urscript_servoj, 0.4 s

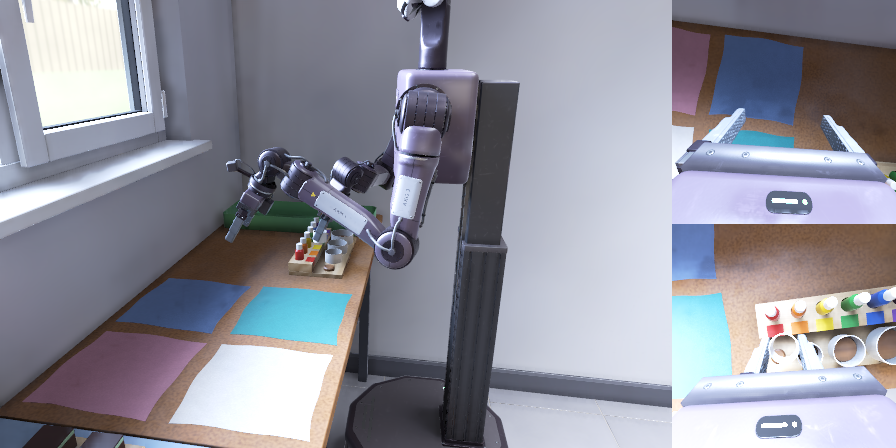R joints 20 26 -73 124 20 -101 58, 349 -8 116, 39 -3 -92, -7 -100 0, 39. L joints 5 5 -12 118 3 -93 9, 528 171 185, 50 -1 -87, 0 -100 1, 110. Torso joints 770. Base. Camera 109 1301 606, 14 -94 -33, -99 -15 1
servoj([0.3539, 0.4466, -1.2771, 2.1654, 0.3515, -1.7628, 1.0195]) # right
rq_move(164) # right
servoj([0.0860, 0.0913, -0.2037, 2.0657, 0.0588, -1.6185, 0.1638]) # left
rq_move(0) # left
set_torso([0.770])
set_base([0.000, 0.000, 0.0000])

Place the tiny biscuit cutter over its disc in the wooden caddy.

servoj([0.3930, 0.4386, -1.4724, 2.0615, 0.3357, -1.6563, 1.2068]) # right
rq_move(171) # right
